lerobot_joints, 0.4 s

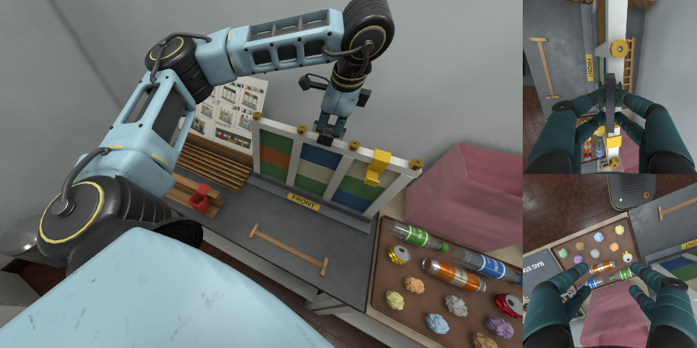R joints 137 60 -123 109 -67 91 141, 435 -277 360, 1 0 -100, 14 99 0, 55, tips 19 -36 131, 19 35 131, -19 36 131, -19 -36 131. L joints 103 39 -84 98 -92 98 71, 518 152 367, 24 6 -97, 95 20 25, 7, tips 19 12 130, 19 -11 130, -19 -11 130, -19 12 130. Torso joints 749. Base. Head 39 52. Camera 112 47 663, 48 39 -79, 63 -78 0
{"right_j1.pos": 137.0, "right_j2.pos": 60.2, "right_j3.pos": -123.3, "right_j4.pos": 108.9, "right_j5.pos": -67.0, "right_j6.pos": 91.4, "right_j7.pos": 140.6, "right_grip.pos": 49, "right_thumb_x.pos": 18.9, "right_thumb_y.pos": -36.2, "right_thumb_z.pos": 131.0, "right_index_x.pos": 18.6, "right_index_y.pos": 35.3, "right_index_z.pos": 131.4, "right_middle_x.pos": -18.6, "right_middle_y.pos": 35.8, "right_middle_z.pos": 131.0, "right_ring_x.pos": -18.6, "right_ring_y.pos": -35.9, "right_ring_z.pos": 131.2, "left_j1.pos": 102.7, "left_j2.pos": 38.9, "left_j3.pos": -84.0, "left_j4.pos": 98.3, "left_j5.pos": -91.9, "left_j6.pos": 97.9, "left_j7.pos": 70.8, "left_grip.pos": 6, "left_thumb_x.pos": 18.6, "left_thumb_y.pos": 12.0, "left_thumb_z.pos": 130.1, "left_index_x.pos": 18.6, "left_index_y.pos": -10.9, "left_index_z.pos": 130.2, "left_middle_x.pos": -18.6, "left_middle_y.pos": -10.9, "left_middle_z.pos": 130.0, "left_ring_x.pos": -18.6, "left_ring_y.pos": 12.2, "left_ring_z.pos": 130.0, "t1.pos": 749.3, "forward.pos": 0.0, "left.pos": 0.0, "turn_left.pos": 0.0, "pan.pos": 39.1, "tilt.pos": 51.7}

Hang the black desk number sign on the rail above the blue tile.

{"right_j1.pos": 137.1, "right_j2.pos": 60.3, "right_j3.pos": -123.3, "right_j4.pos": 109.0, "right_j5.pos": -67.0, "right_j6.pos": 91.4, "right_j7.pos": 140.6, "right_grip.pos": 50, "right_thumb_x.pos": 18.9, "right_thumb_y.pos": -36.4, "right_thumb_z.pos": 131.0, "right_index_x.pos": 18.6, "right_index_y.pos": 35.6, "right_index_z.pos": 131.4, "right_middle_x.pos": -18.6, "right_middle_y.pos": 36.1, "right_middle_z.pos": 131.0, "right_ring_x.pos": -18.6, "right_ring_y.pos": -36.2, "right_ring_z.pos": 131.2, "left_j1.pos": 102.2, "left_j2.pos": 38.4, "left_j3.pos": -84.3, "left_j4.pos": 96.5, "left_j5.pos": -93.1, "left_j6.pos": 96.9, "left_j7.pos": 69.5, "left_grip.pos": 0, "left_thumb_x.pos": 18.6, "left_thumb_y.pos": 3.5, "left_thumb_z.pos": 126.5, "left_index_x.pos": 18.6, "left_index_y.pos": 3.3, "left_index_z.pos": 124.1, "left_middle_x.pos": -18.6, "left_middle_y.pos": 2.5, "left_middle_z.pos": 124.1, "left_ring_x.pos": -18.6, "left_ring_y.pos": 0.4, "left_ring_z.pos": 124.8, "t1.pos": 749.3, "forward.pos": 0.0, "left.pos": 0.0, "turn_left.pos": 0.0, "pan.pos": 39.1, "tilt.pos": 51.7}
